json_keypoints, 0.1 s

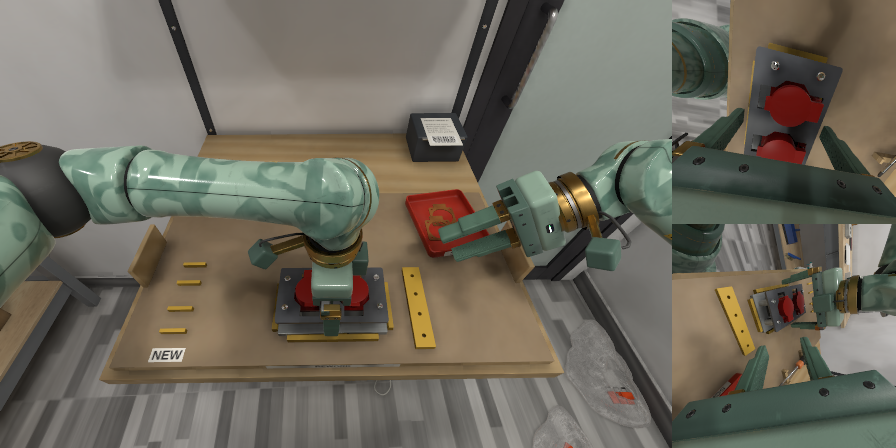R 404 -166 157, -1 82 -57, -2 57 82, 45. L 374 6 72, 1 2 -100, 100 0 1, 106. Base. Head 0 50. Camera 150 0 500, 64 0 -77, 0 -100 0
{"right": {"points": [404.9, -265.0, 225.1, 404.1, -185.0, 130.0, 403.1, -147.8, 183.5]}, "left": {"points": [372.3, 3.8, 191.5, 436.8, 6.3, 72.4, 311.1, 6.0, 70.7]}, "base": [0.0, 0.0, 0.000], "head": [-0.001, 0.871]}

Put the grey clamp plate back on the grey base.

{"right": {"points": [427.8, -243.0, 226.5, 426.8, -166.9, 126.2, 425.0, -123.0, 188.5]}, "left": {"points": [372.6, 3.3, 196.7, 439.2, 5.8, 77.6, 309.2, 5.7, 75.8]}, "base": [0.0, 0.1, 0.000]}
